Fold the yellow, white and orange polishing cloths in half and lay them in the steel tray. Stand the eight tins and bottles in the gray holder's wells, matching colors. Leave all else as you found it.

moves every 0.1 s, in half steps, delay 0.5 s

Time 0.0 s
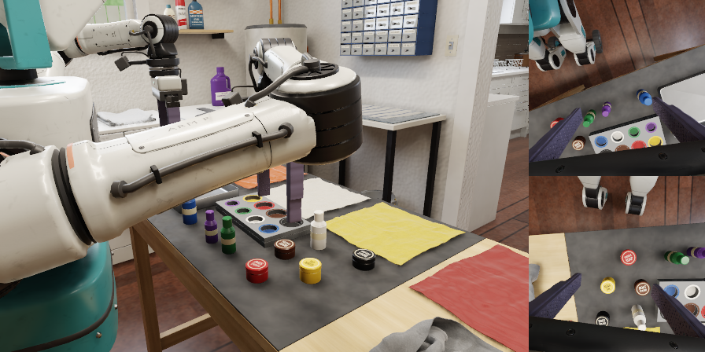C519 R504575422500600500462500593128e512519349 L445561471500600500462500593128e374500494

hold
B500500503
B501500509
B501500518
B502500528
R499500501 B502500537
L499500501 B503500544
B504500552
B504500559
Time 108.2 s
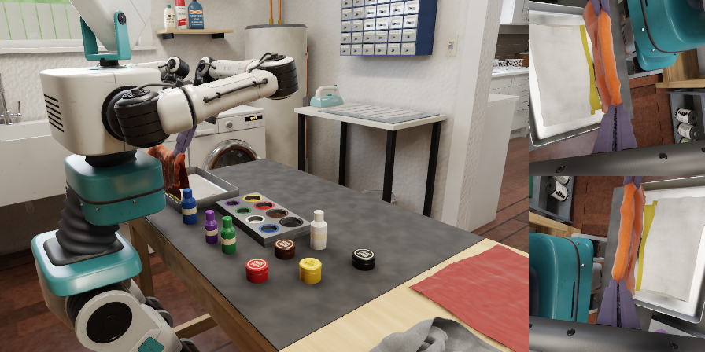C519 R434578527459590484575543551002e507519478 L409578563473590465426457449002e357525611

R506520503e503504497 L503520503499500499500
R509518505 L506520506
R511518508 L511518508
R516516510 L517514511
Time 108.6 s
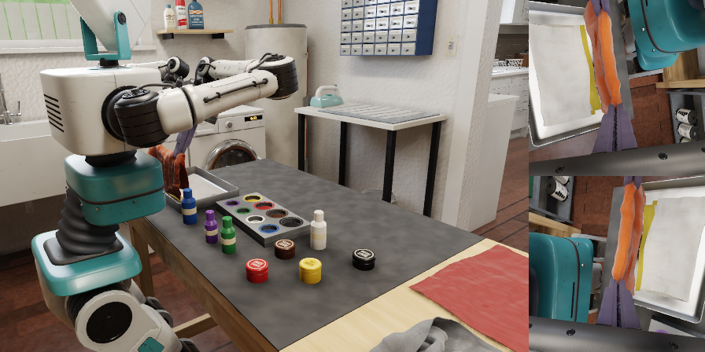C519 R434579527459590484575543551002e507520478 L409578563473590465426457449002e357525611

R519512512 L519512512
R520508514 L519510512
R520508514 L519508512
R519508512 L519508512
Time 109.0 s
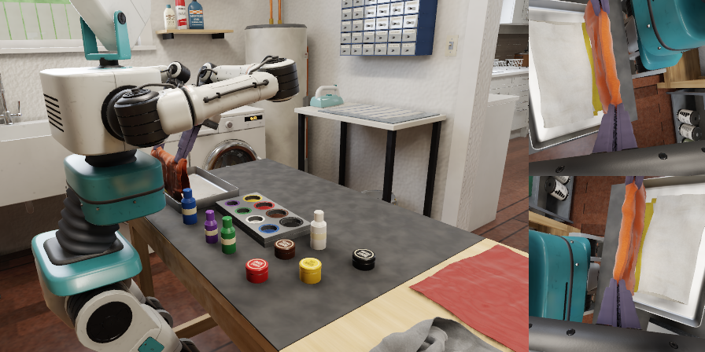C519 R435583528459590485574543552002e507521478 L410583564473589464425457449002e357527611

R517510511 L519510512
R517512511499500501500 L517510511500500503500
R514512511497500503500 L516512510499500504500
R511510508497500503500 L511510508497500503500
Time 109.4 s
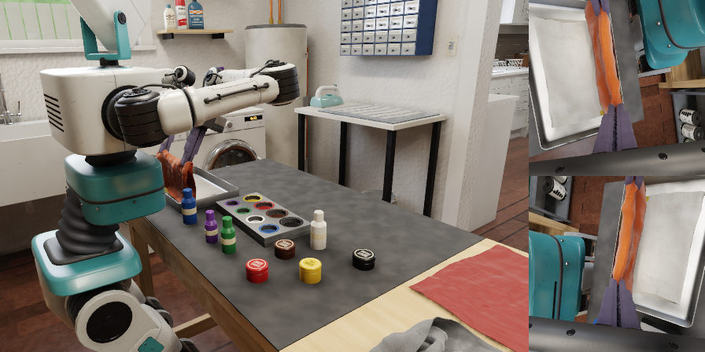C519 R439585530459590484574543552002e508523478 L414585566473589464425457449002e360527612

R509508505 L507508507e506496500
hold
hold
hold
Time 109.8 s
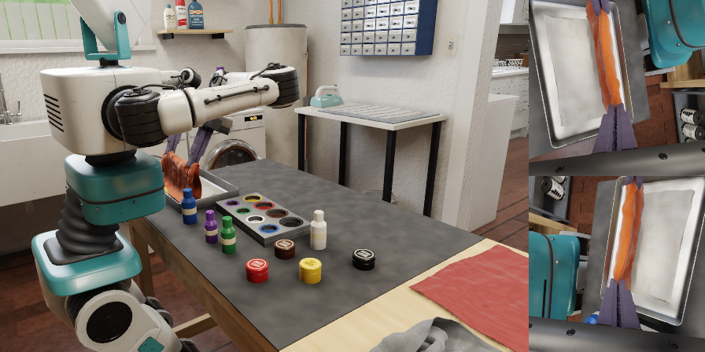C519 R443588533459590484574543552002e508525478 L418588569472589464426456449002e364528612

hold
R497492500 L499494499
R494484497 L494486494
R489476492501502499500 L489478492501500499500
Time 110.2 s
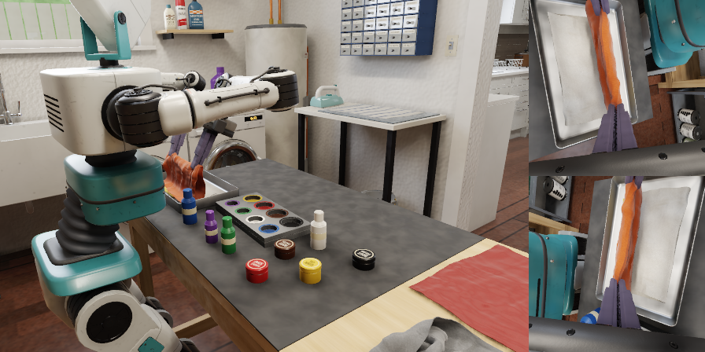C519 R445589534457589483573545551002e508527479 L420589571471588463427455449002e366528612

R486474489 L484474490
R483476489501500499500 L483474489503500497500
R481478488 L481478488
R480482486 L479482485
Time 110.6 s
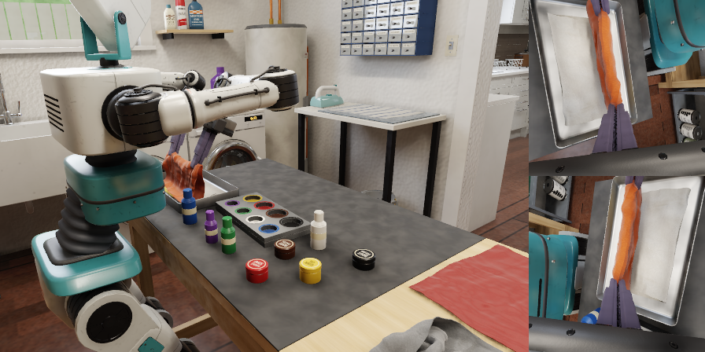C519 R444588534457589483573545551002e508526479 L419588570471588463426455449002e366528612

R477486486500500500500 L479486485500500500500
R474490484 L477488483
R474492484 L473490482
R479494485 L476494485
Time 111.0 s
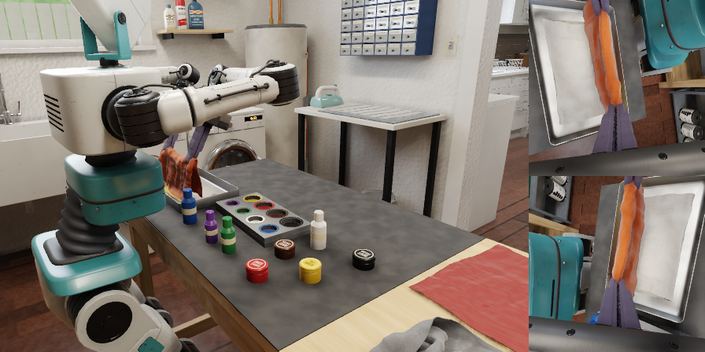C519 R441583532458590484574543551002e508523478 L416583568473590465426457449002e362526612

R483498489 L484496490
R491500495 L494498494
L497500497
hold
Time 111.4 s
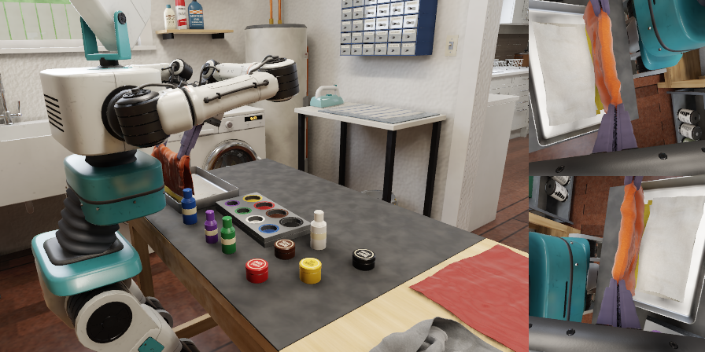C519 R436580528459590485574543551002e507521478 L411580564473590465425458449002e358525612

L500500500
hold
hold
R500506500 L501504501
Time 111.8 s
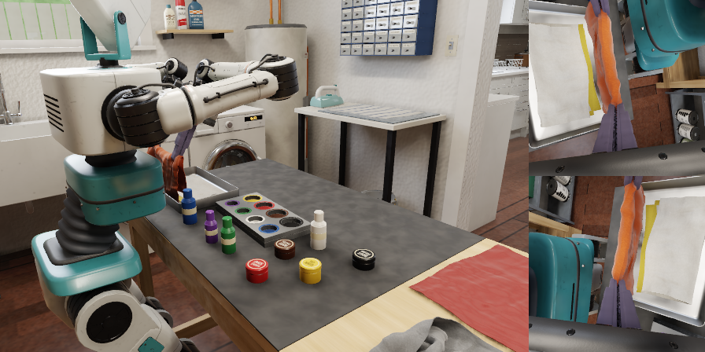C519 R433580526459590485574543551002e507520478 L408579562473590465426458449002e355526611

R501514501501500499500 L501510501
R504520501500500497500 L503516503
R506520503 L504518504
R507520504 L507518504
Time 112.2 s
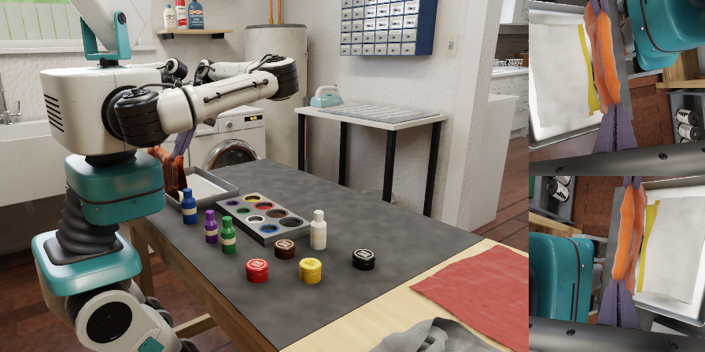C519 R433580526459590485574543551002e507520478 L408579562473590465426457449002e355526611

R509520505 L510518507501500499500
R511518508 L511516508
R514514511 L514514508
R517510511 L517510511
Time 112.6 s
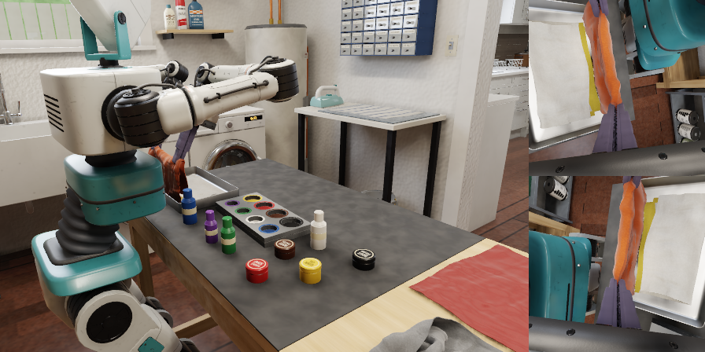C519 R433583526460590484575542551002e507521478 L408582563473590465426457449002e356526611

R519508512501500499500 L519508512e513494501
R519506512 L519506512
R520506511 L519506512
R519508510499500501500 L519510512499500501500
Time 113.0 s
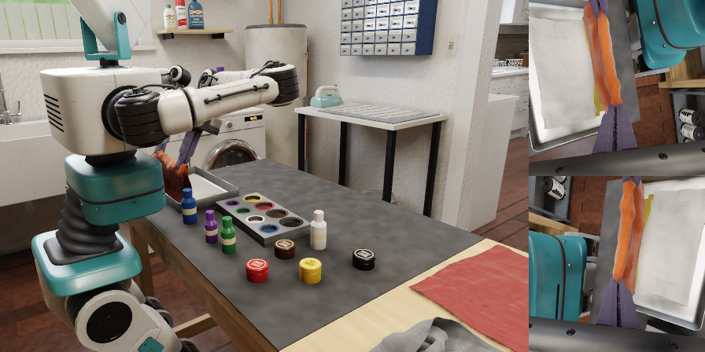C519 R436587528460590484575542551002e508524478 L411585564473590465425458449002e357528612

R517508511497500503500 L517510511
R516510512497500503500 L514512511499500501500
R513510510 L513512510497500503500
R510508507499500501500 L511510508
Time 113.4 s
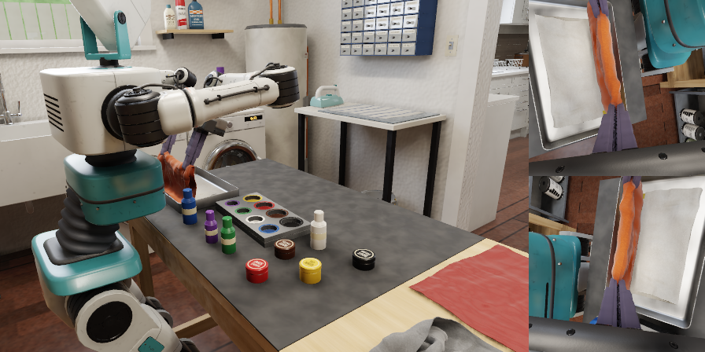C519 R440589531460590485575542552002e508525478 L415587567473590465425458448002e360527612

R507504504 L507506504
R503502503
hold
L500500500
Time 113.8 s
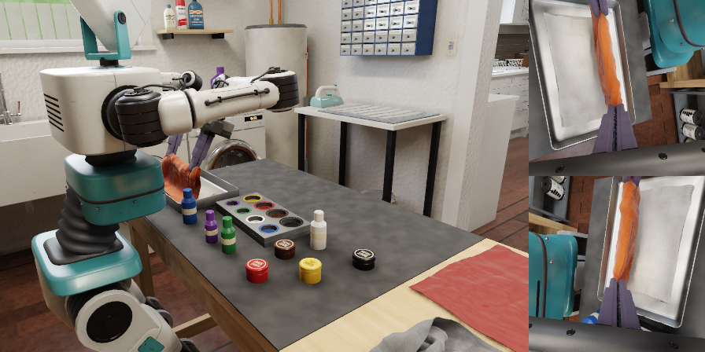C519 R443591533458589483574544551002e508527479 L418590569472589464426456449002e364528612

hold
R501500501 L501502501500500503500
R506504503500500503500 L504506504
R510510507499500504500 L510510507499500501500
R514516508 L516516510497500503500
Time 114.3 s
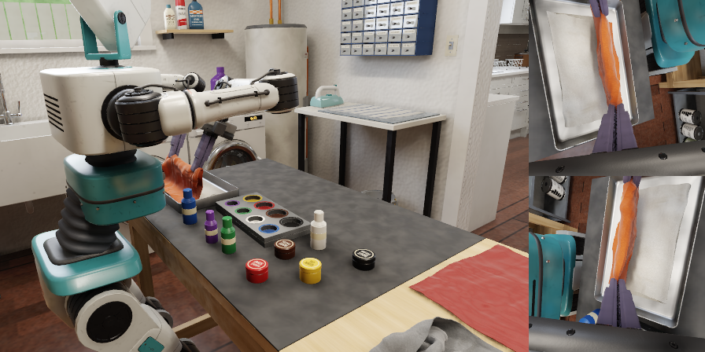C519 R445592534458589483574545551002e508528479 L419591570471588463426455449002e366529612

R517520511497500503500 L519520512
R519520512499500504500 L519520512497500503500
R519520512499500504500 L519520512497498503500
R519520512497500503500 L519522512499500504500
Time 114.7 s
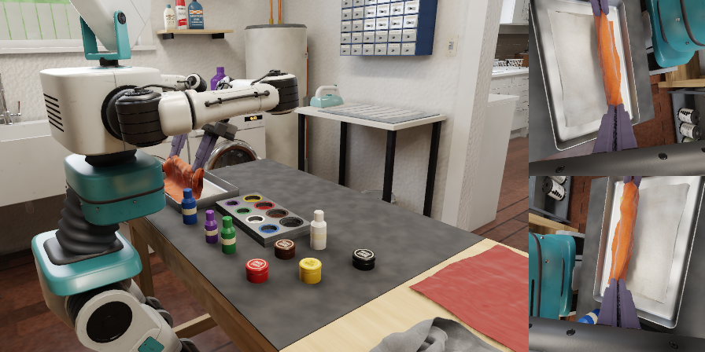C519 R445592535457588483573546551002e508529479 L420592571470588463427454450002e367529612

R519520512497500503500 L517522514
R517520511499500504500 L519520512499500501500
R517520511 L519520512497498503500
R519520512499500501500 L519522512499500504500
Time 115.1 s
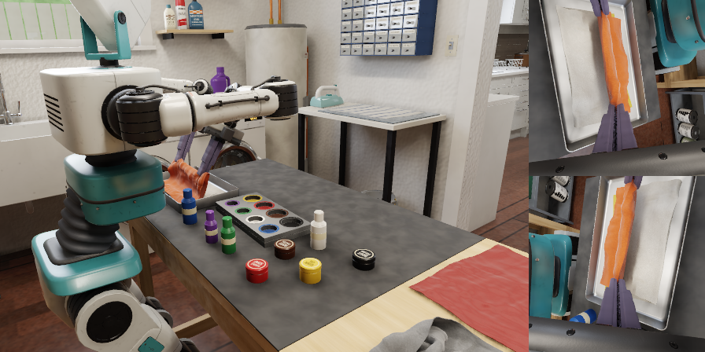C519 R449596537454587482572549550002e507532480 L424596574468586461428451450002e371531613

R517520514497500503500 L519522512500500503500
R517520514497500503500 L519520512499500501500
R517518511497500503500 L516518512497500503500
R514516508 L513516510
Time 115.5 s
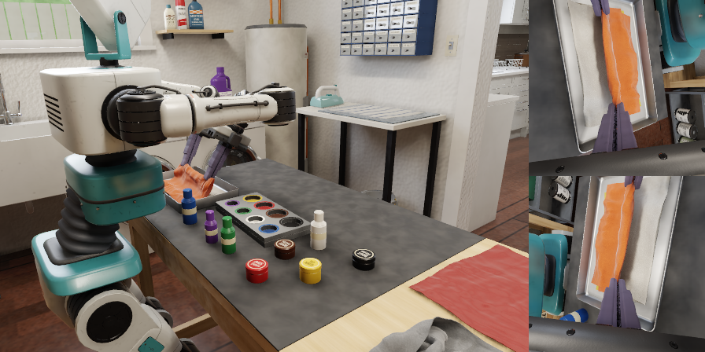C519 R453601540451585480570552549002e506536481 L428601576466585459430449451002e376533612

R509510505 L509510505
L503504503
hold
R500500500
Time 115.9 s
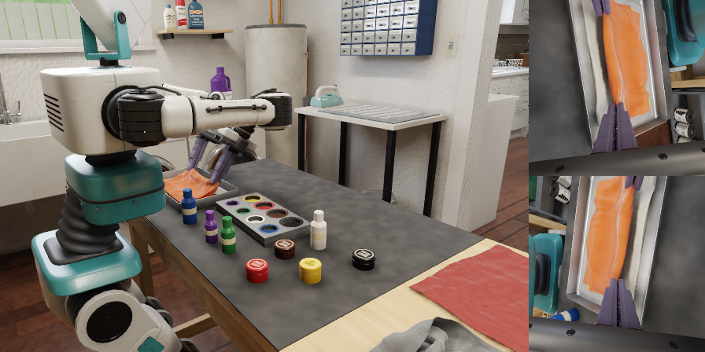C519 R457605543450584478569554548002e505539484 L432605579464583458431446452002e382535611

hold
R500500500499500501514 L500500500500500500514
hold
hold
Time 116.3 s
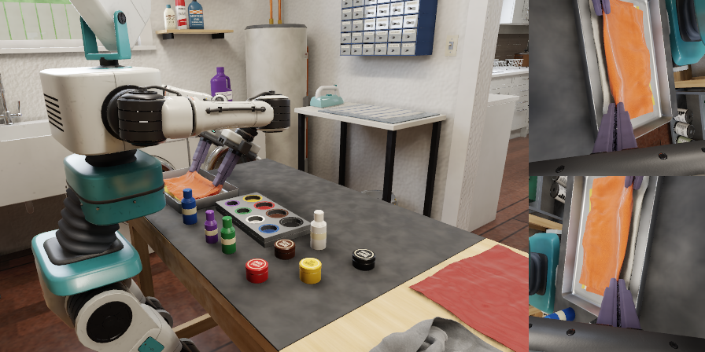C519 R459607544449583478569554548002e504541485 L434607581463583458431445452002e385537611

hold
hold
hold
R501498501 L501498501
R504494501 L503494503
